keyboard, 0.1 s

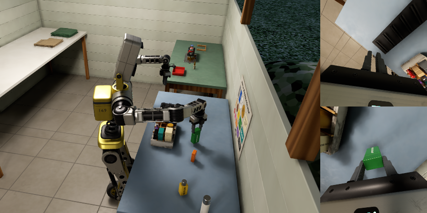R 295 1067 1375, 0 100 0, 85 -1 52, 49. L 84 993 1896, 0 100 0, 36 -1 -93, 13. Base. Camera 1189, 2 54 84, 100 -5 0

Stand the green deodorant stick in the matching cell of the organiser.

R> a18 r19 w5 q4 x13
